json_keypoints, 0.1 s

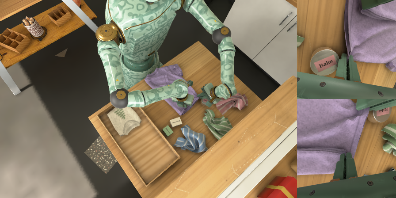R 573 -73 33, 26 16 -95, 82 48 31, 2. L 583 43 19, -39 -20 -90, -92 -1 40, 3. Base. Camera 699 -430 1011, -28 20 -94, 61 79 -1
{"right": {"points": [541.7, -93.1, 147.4, 564.3, -78.7, 29.9, 582.6, -68.0, 36.8]}, "left": {"points": [629.5, 67.2, 127.2, 572.5, 43.4, 23.7, 593.7, 43.6, 14.5]}, "base": [0.0, 0.0, 0.000]}

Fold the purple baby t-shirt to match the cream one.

{"right": {"points": [541.5, -92.6, 147.7, 561.2, -79.9, 29.1, 585.3, -65.8, 38.2]}, "left": {"points": [629.5, 67.1, 126.5, 572.6, 43.3, 23.0, 593.9, 43.5, 13.8]}, "base": [0.2, 0.1, 0.000]}
